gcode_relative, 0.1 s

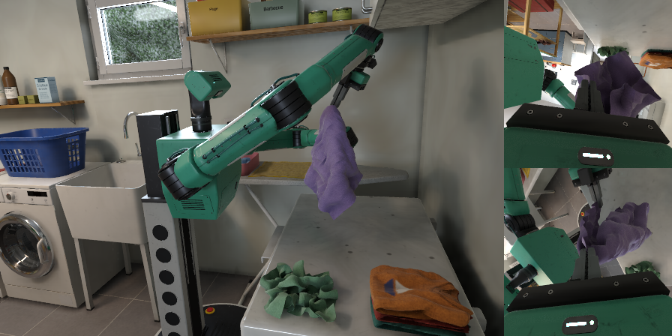R 526 -7 445, -43 20 -88, 80 -38 -47, 2. L 487 80 203, -40 -84 -38, 91 -43 -1, 2. Base. Camera 528 -1168 551, -24 94 -26, 97 23 -6

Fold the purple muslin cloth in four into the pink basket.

T1 G91 G1 X4.6 Y-2.9 Z-0.8 A-0.6 B-0.8 C-1.5 S0.7
T2 G91 G1 X-5.0 Y-4.3 Z2.1 A1.0 B1.8 C2.0 S0.0
